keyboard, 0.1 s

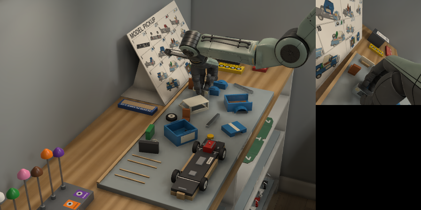R 148 879 1653, 0 100 0, 51 0 86, 18, tips 19 37 148, 31 75 150, 8 75 150, -14 48 80. Camera 937, -1 50 87, 100 2 0

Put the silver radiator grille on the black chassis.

> x9 thumb 0 1 0 index 0 -2 0 middle 0 -2 0
